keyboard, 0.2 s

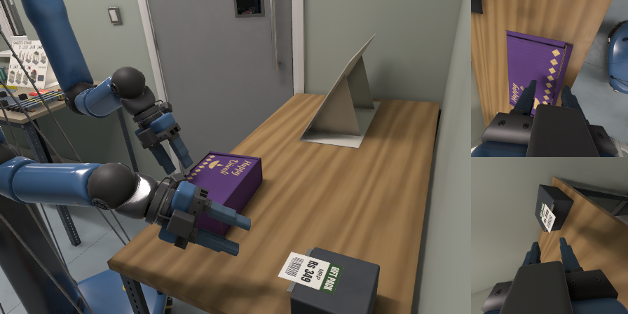R -36 390 451, 88 47 -11, -48 85 -20, 40. L -182 400 735, 38 91 -18, -82 42 39, 52. Base. Camera 513, -5 47 88, 99 10 0

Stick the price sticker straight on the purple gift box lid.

R> d20 f8 s11 i11 e10 l4
